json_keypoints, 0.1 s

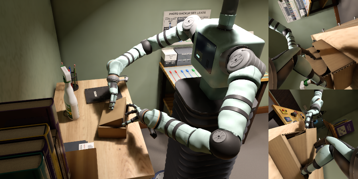R 497 -40 87, 26 27 -93, 2 96 29, 77, tips 10 -5 104, 14 86 105, 3 83 105. L 442 73 93, 83 -31 -47, 32 95 -6, 81, tips 12 9 104, 18 -66 106, 4 -115 97. Base. Camera 549 881 773, -15 -83 -54, -98 17 1
{"right": {"points": [466.2, -73.1, 197.7, 496.7, -87.1, 72.7, 498.3, 6.1, 100.5], "thumb": [9.5, -5.2, 104.2], "index": [14.3, 86.1, 105.0], "middle": [3.4, 83.3, 105.2]}, "left": {"points": [342.4, 110.0, 149.3, 457.9, 120.9, 90.3, 425.9, 25.7, 95.8], "thumb": [11.9, 8.7, 103.6], "index": [18.2, -65.5, 105.8], "middle": [3.9, -114.7, 97.1]}, "base": [0.0, 0.0, 0.000]}

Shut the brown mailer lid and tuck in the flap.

{"right": {"points": [466.1, -65.6, 193.0, 495.8, -85.5, 68.6, 494.7, 8.8, 91.0], "thumb": [12.9, -5.3, 104.7], "index": [18.1, 84.3, 105.9], "middle": [3.6, 83.0, 105.2]}, "left": {"points": [338.8, 109.3, 147.2, 452.8, 122.5, 85.9, 422.2, 26.8, 90.9], "thumb": [11.7, 9.2, 103.5], "index": [17.5, -64.1, 105.7]}}
